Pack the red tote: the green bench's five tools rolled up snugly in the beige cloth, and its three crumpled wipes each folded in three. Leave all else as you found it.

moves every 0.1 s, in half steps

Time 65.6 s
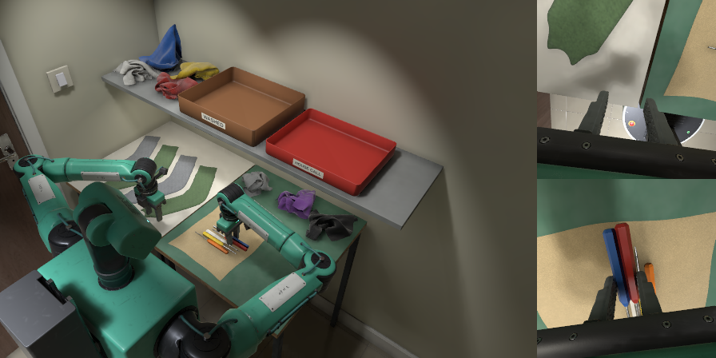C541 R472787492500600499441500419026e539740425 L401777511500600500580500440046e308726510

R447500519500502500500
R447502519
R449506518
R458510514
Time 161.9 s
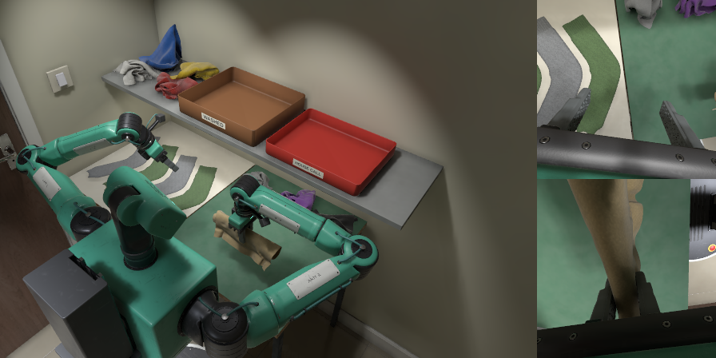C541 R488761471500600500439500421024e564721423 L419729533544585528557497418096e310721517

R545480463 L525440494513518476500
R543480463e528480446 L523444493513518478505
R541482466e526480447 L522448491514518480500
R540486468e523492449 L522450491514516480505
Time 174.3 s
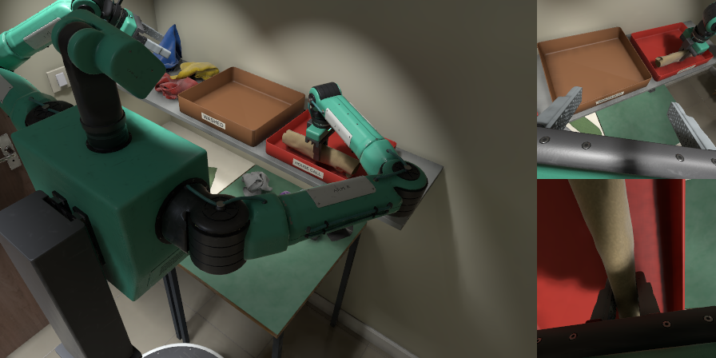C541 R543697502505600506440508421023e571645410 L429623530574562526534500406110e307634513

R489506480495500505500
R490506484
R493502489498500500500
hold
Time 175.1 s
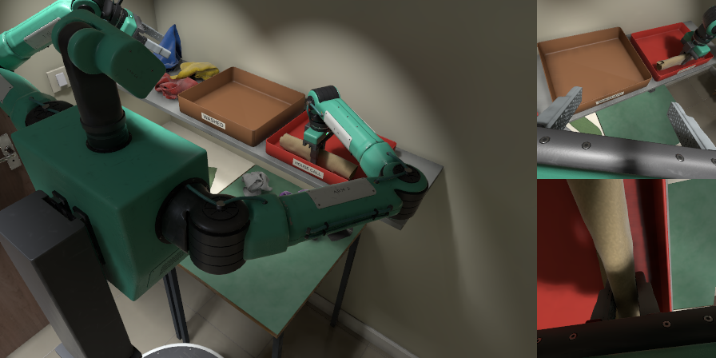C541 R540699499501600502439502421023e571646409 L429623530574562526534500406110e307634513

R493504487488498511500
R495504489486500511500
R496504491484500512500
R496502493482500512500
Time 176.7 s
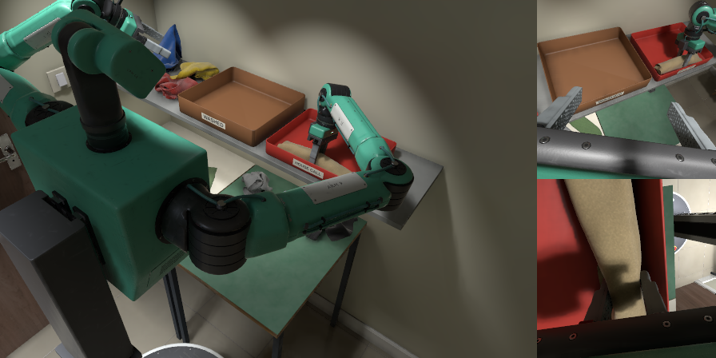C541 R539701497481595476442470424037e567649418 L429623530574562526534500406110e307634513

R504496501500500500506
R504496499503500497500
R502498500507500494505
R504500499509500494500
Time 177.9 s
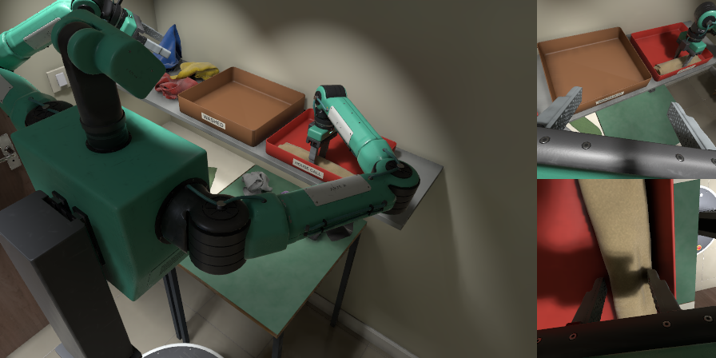C541 R541701499492599489440486421053e569648414 L429623530574562526534500406110e307634513

hold
R499490496502500500500
R501480496503500497503
R501472496503500497500
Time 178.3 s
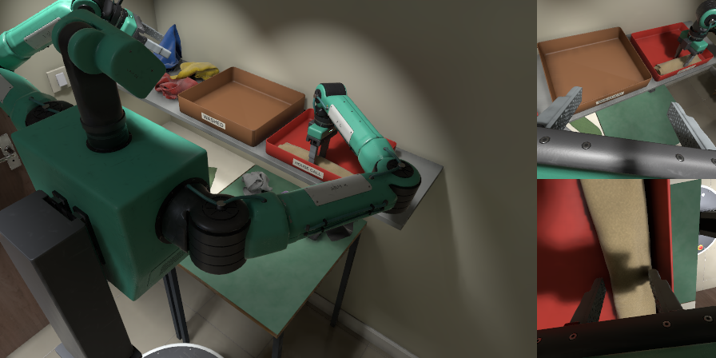C541 R541698499493599490440488421056e569647414 L429623530574562526534500406110e307634513

R499468496503500497500
R499466496505500497500
R499466496505500497500
R501466496503500497500
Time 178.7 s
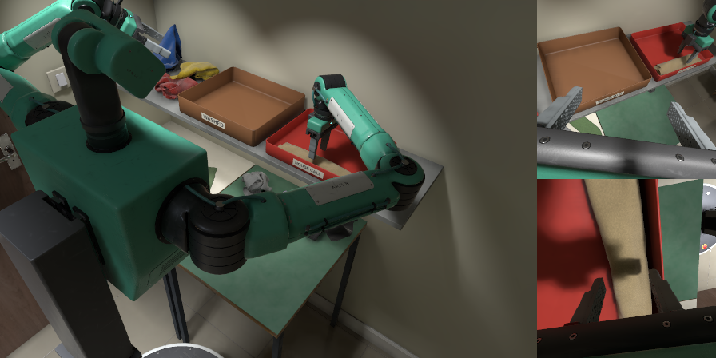C541 R541691499495600494440492421056e570643413 L429623530574562526534500406110e307634513

R501468494503500497500
R499472494503500497500
R499476496504500499500
R500484498
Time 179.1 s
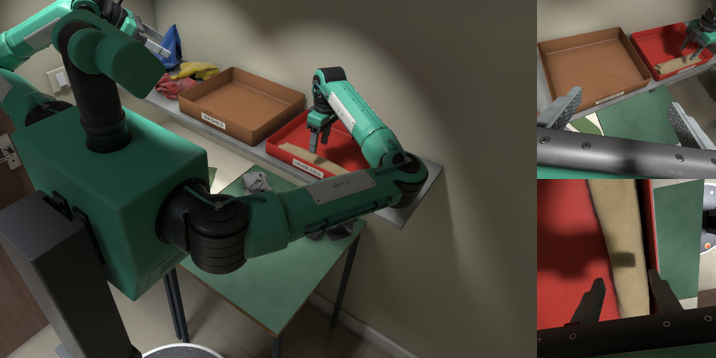C541 R541686499497600496439495421056e570641412 L429623530574562526534500406110e307634513

hold
hold
R501500496
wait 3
R501500494
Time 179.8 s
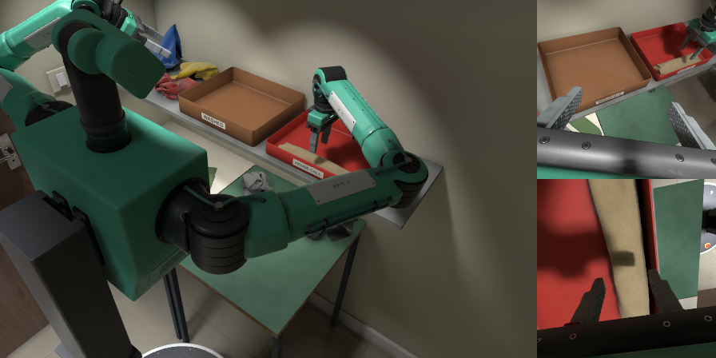C541 R541686499496600496439495421056e570640412 L429623530574562526534500406110e307634513

hold
hold
R500498498
hold
R499490496501500498500
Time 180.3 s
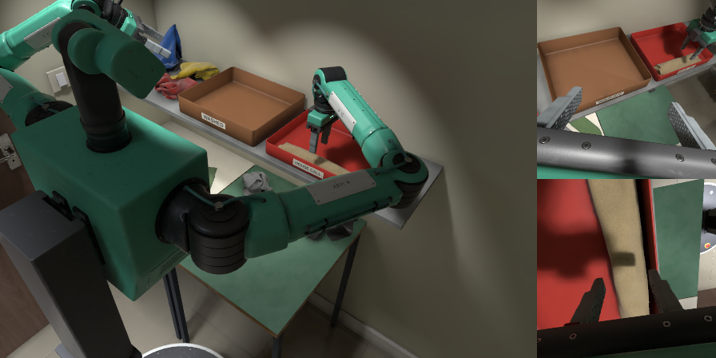C541 R541686499497600496439495421056e570641412 L429623530574562526534500406110e307634513

R499476494503500497500
R498466490505500497500
R495464487505500497500
R490466482505500497500
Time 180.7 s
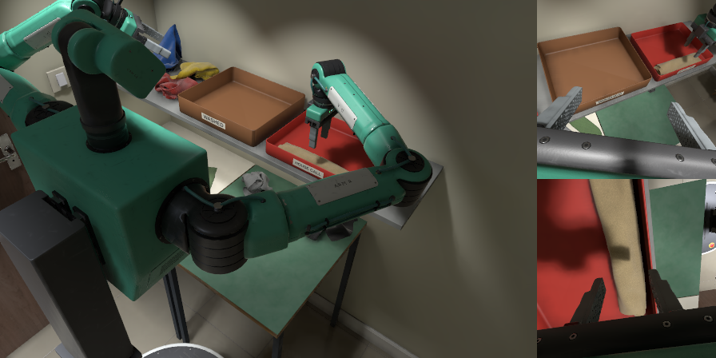C541 R540679498499600500439500420056e571638410 L429623530574562526534500406110e307634513

R484470477
R481478472
R481484470
R484490475
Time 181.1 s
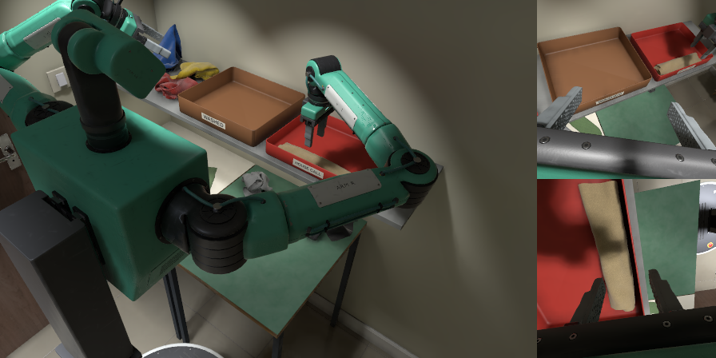C541 R536675492500600501439501420056e572636407 L429623530574562526534500406110e307634513

hold
hold
hold
hold
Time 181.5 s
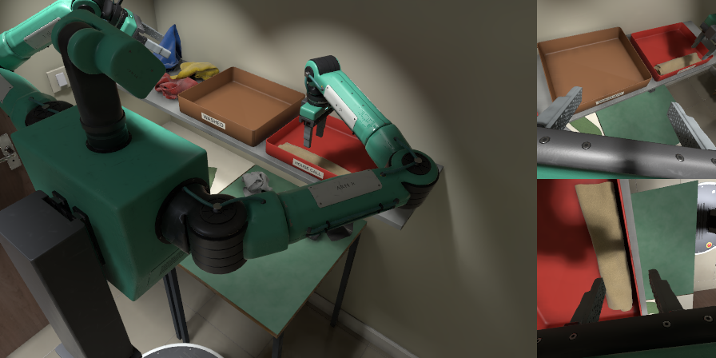C541 R535674492500600501439500420056e573636407 L429623530574562526534500406110e307634513

R493498481500492498500 L503508493499496502500
R488498466500482498500 L506518490497494505494
R486496458500478498500 L509522488497492507500
R483498455500476498497 L509524488496492507496
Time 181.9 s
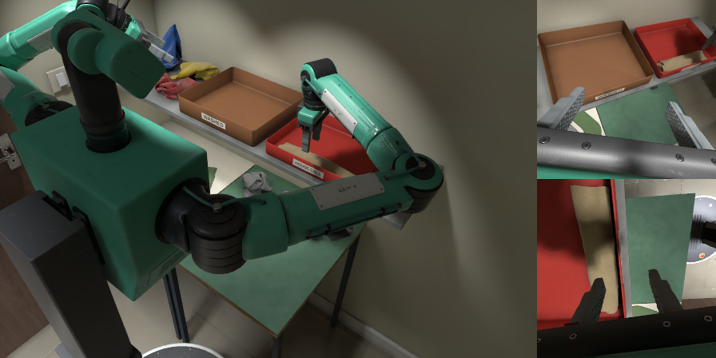C541 R532674485501600500450501413056e574636404 L431627529571565528538499408100e309634515

R483498455500474498500 L510528489496492507500
R483498455500474498500 L509530488496490507496
R483498453500472498500 L509532488494490508500
R480498451498470499500e507492476 L511532487494490510495
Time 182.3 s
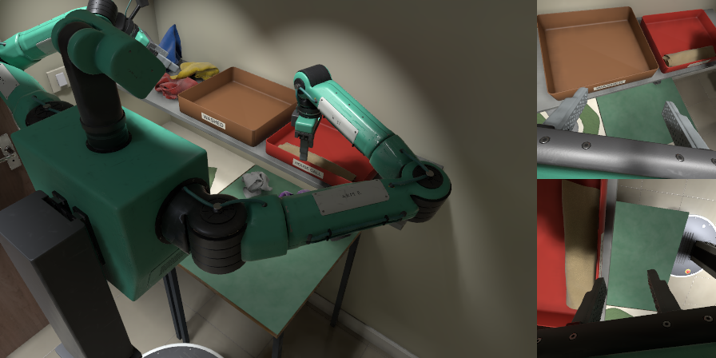C541 R529674475503600501470501405053e576636398 L433634527564570530545497411091e312634519

R483498453497468497500e506494480 L513534485494488510500
R484498457499466496497e504500483 L513536487494488510495
R486498460500466498500 L511538487492488510500
R487498464499466496500 L511538485492488510494
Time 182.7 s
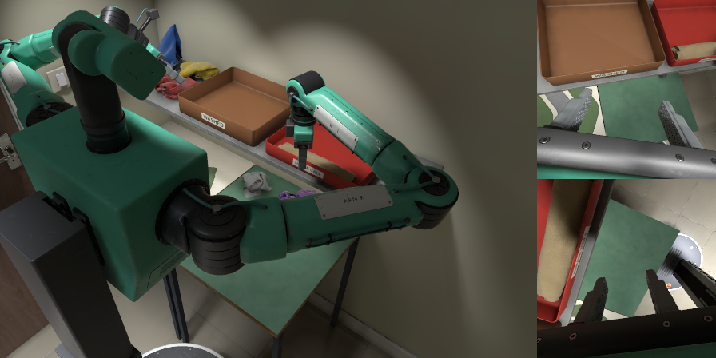C541 R525674467505600501495501400050e577635393 L435643525556576532553496415080e319634524

R490498467501466494500 L513538485492488510500
R492500467503466493500 L513540485494488510495
R494500466503466493500 L512538483494488510500
R495500468503464493500 L512538483493488512495
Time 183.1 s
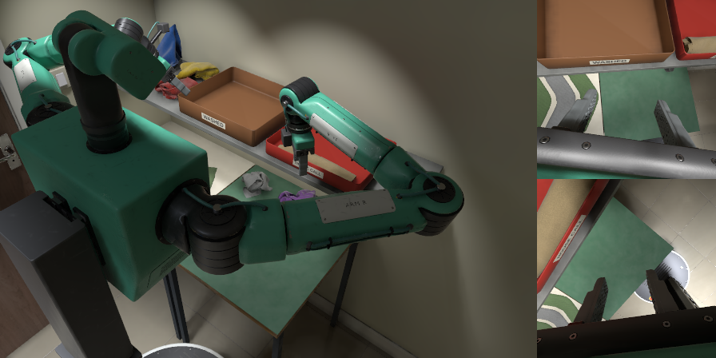C541 R524674460510599505522502402050e578635388 L438652522547582532561496421070e327635530

R497500470503464493500 L513538485493488512500
R499500471504466493500 L513538485492486510495e543502525
R502500473504468493500 L511538485494488510500e538498520
R502500473503468493500 L511536485494488510496e540504521
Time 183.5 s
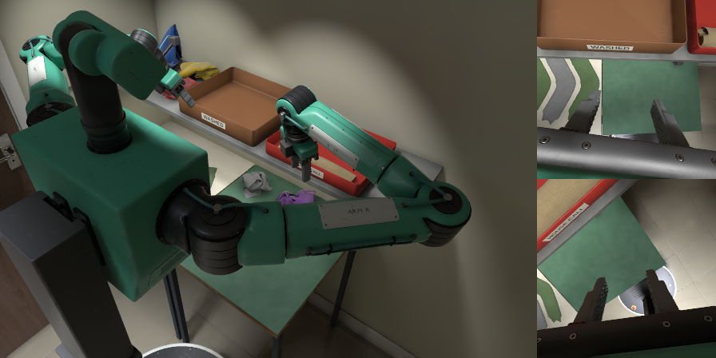C541 R524675454513599510547503412050e579636382 L441661519537587532569497427061e336635535

R505500476503468493500 L511534485494488510500e542506521
R506500480503470493500 L509534488494490508496e539510516
R506502482503472493500 L509532488494490508500e534510515
R505500485503474495500 L509528488494490508496e534506515
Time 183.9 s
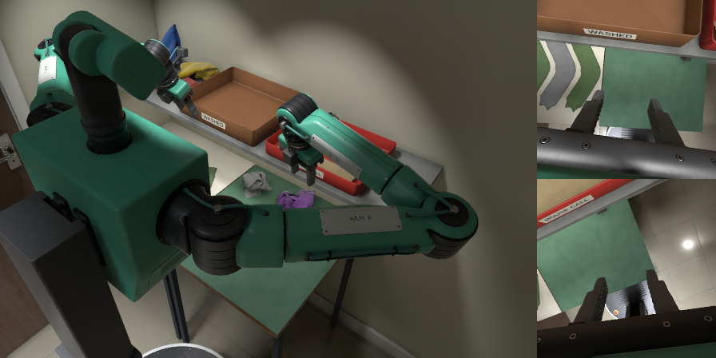C541 R525675451515598516566502425050e580636376 L444668517529591530575498433053e345637539

R507500486503476495500 L507526488494490508500e536512514
R508500490503476495500 L507524488496492507500e533508511
R508502492501478496500 L505524488496492507500e529506512
R506502492501482496500 L504520491495494505500e524508505
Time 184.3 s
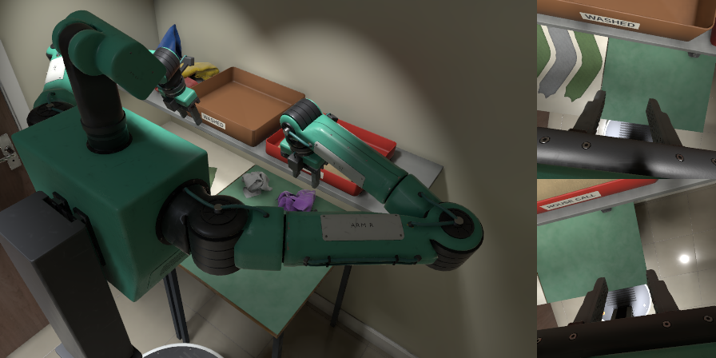C541 R527675449515597520578501437050e580637370 L445674515522594528579500438053e352638541

R503498495501490498500 L503512493e513508503
L499502496500498500497
hold
hold
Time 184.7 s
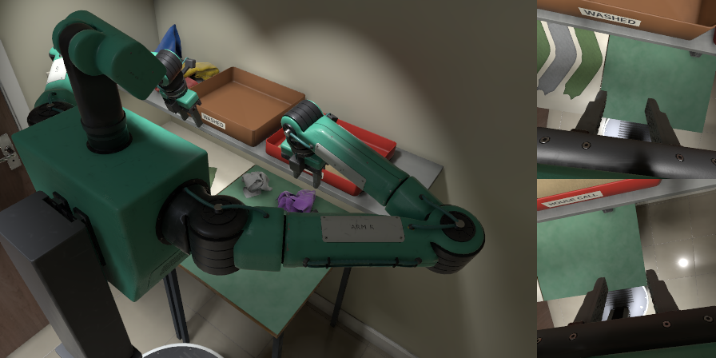C541 R528675449515597521580501439050e580637368 L446675514521594528580500439050e353639542

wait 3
R498500499
R496500501 L498498500
L496500501
R498498499
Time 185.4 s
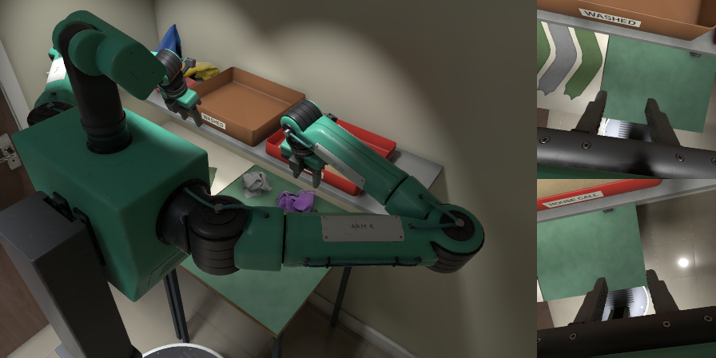C541 R527675449515597521579501439050e580637369 L445675515521594528580500439050e353639541

hold
hold
hold
R498502499 L500502498
R498508499e500506502 L500508498e502510501
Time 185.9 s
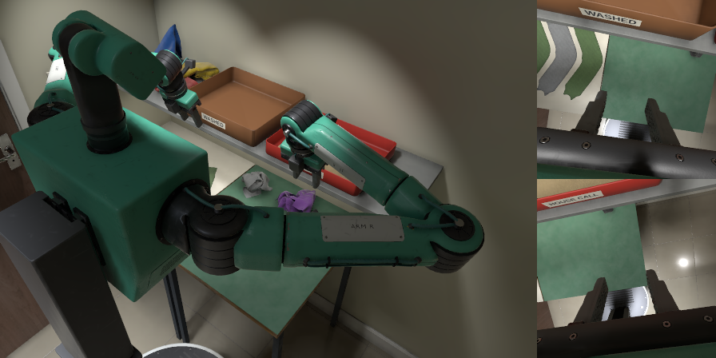C541 R527676449515597521579501439050e580637369 L445676515521594528580500439050e353639541

R498516499e500516502 L500516498e502520501
R500522498e500526502 L498522499e502528501
R500530498e500532502 L498528499e502534501
R500536498e500536502 L500536498e502536501
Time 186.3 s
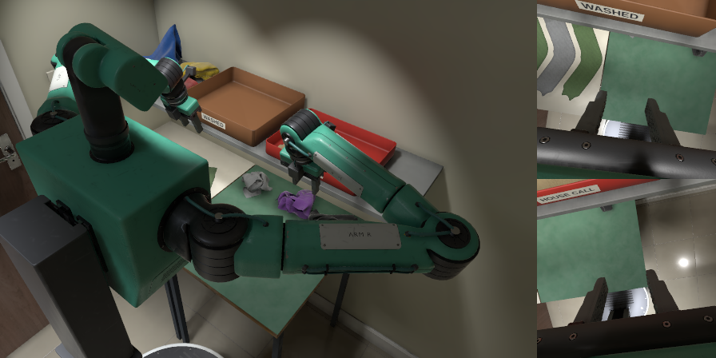C541 R527682449515597521579501439050e580642369 L445682515521594528580500439050e353645541

R498542499e500540502 L499542496e500538502
R497546497e500544502 L497546497e500544500
R497540497e500542502 L498540499e500542500
R500534498e500536502 L498534499e502536500
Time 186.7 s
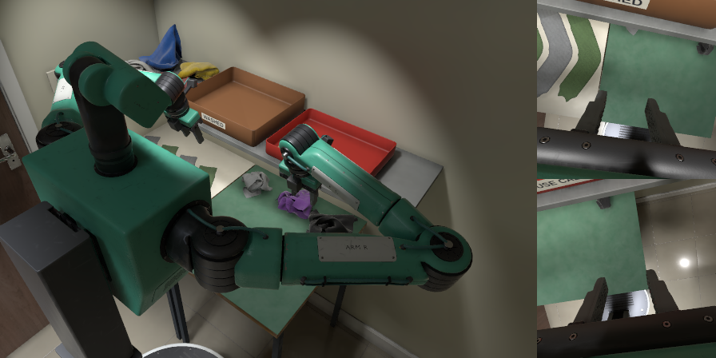C541 R527692449515597521579501439050e580651368 L445691515521594528580500439050e352654541

R500530498e500534502 L500532498e500534502
R500532498e500536502 L500534498e502538501
R498536499e501540504 L500536498e502540501
R498540499e500540502 L498538499e502540500
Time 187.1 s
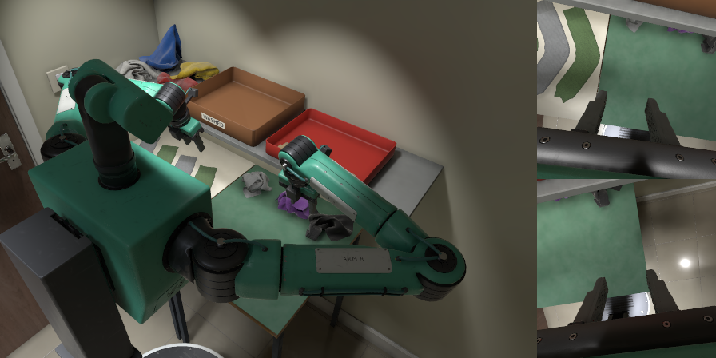C541 R527700449515597521579501439050e580659368 L446699515521594528580500439050e353662541

R498538499e500540502 L498536499e500540500
R500534498e500538502 L497534497e500536502
R500538498e500540502 L499538496e502540501
R500538498e500542502 L500538498e502542501
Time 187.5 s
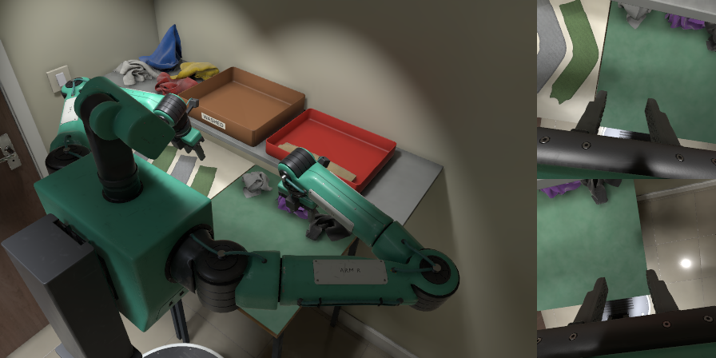C541 R527709449515597521579501439050e580668368 L445708515521594528580500439050e353670541

R498540499e500544502 L500540498e500542502
R498542499e500544502 L498544499e500546500
R497540497e500544502 L498540499e500544502
R500540498e500544502 L498540499e500544502
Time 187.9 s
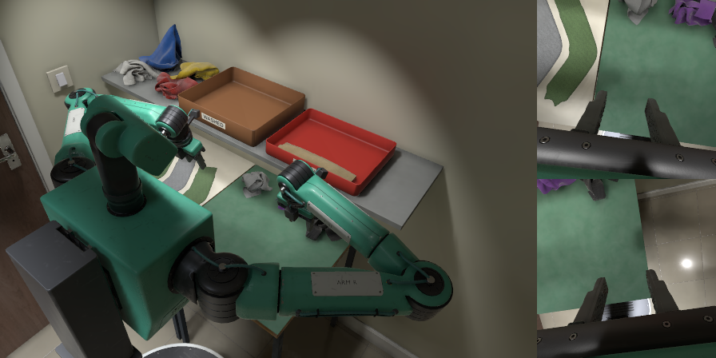C541 R527718449515597521579501439050e580677368 L445717515521594528580500439050e352680541

R500544498e500546502 L500542498e502546501
R500546498e500546502 L500544498e500548502
R498540499e500544502 L500542498e500544502
R498540499e500544502 L498542499e502544500
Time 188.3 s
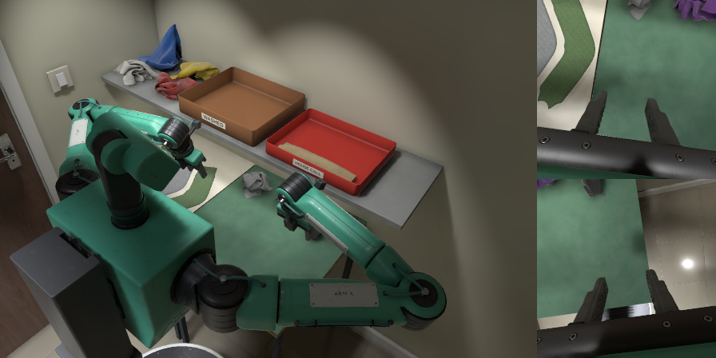C541 R527728449515597521579501439050e580687368 L445727515521594528580500439050e353689541

R498542499e500544502 L498542499e502546500
R500540498e500540502 L500538498e500540502
R500536498e500538502 L500534498e502538501
R500536498e500540502 L500538498e500542502
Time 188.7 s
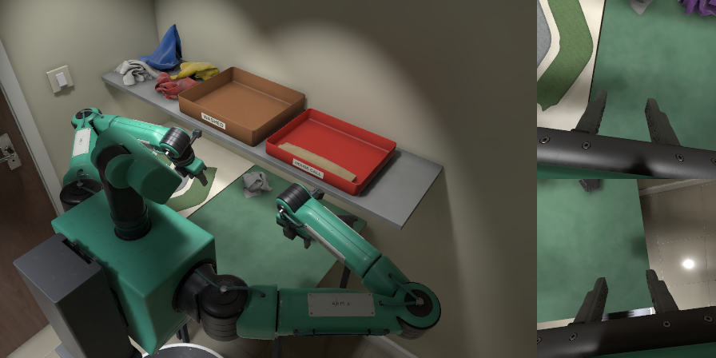C541 R527737449515597521579501439050e580696368 L445736515521594528580500439050e353698541

R498538499e500542502 L498540499e500542500
R498542499e500544502 L498542499e500544500
R498540499e500544502 L500540498e500540502
R500538498e500542502 L500538498e502542501
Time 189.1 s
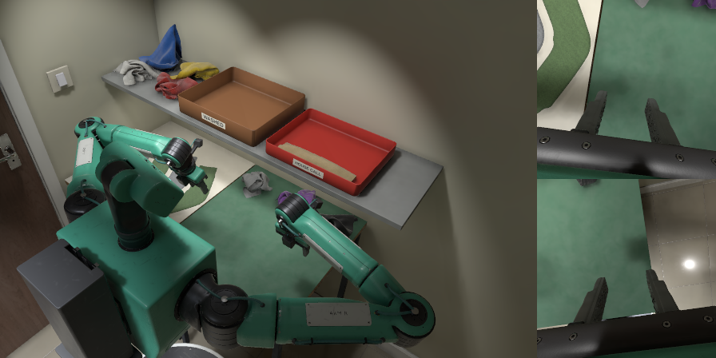C541 R527746449515597521579501439050e580705368 L445746515521594528580500439050e353708541

R500540498e500544502 L500540498e500546502
R500542498e500544502 L498542499e502544500
R498538499e500540502 L498536499e500540500
R498532499e500534502 L500530498e500532502
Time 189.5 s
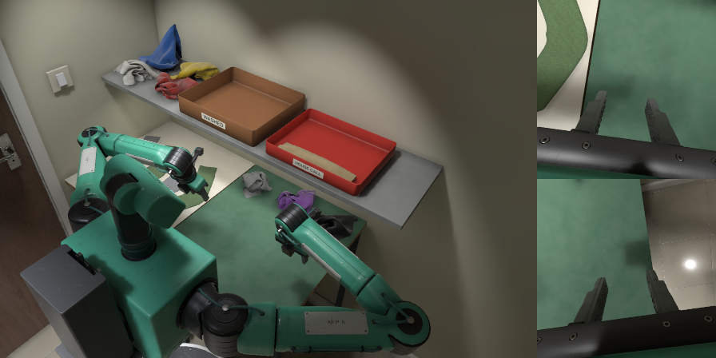C541 R527755449515597521579501439050e580714368 L445754515521594528579500439050e352717541

R500532498e500536502 L500534498e502536501
R500532498e500538502 L498534499e502540501
R500528498e501536504 L498528499e502536501
R498520499e500526502 L500518498e504524501
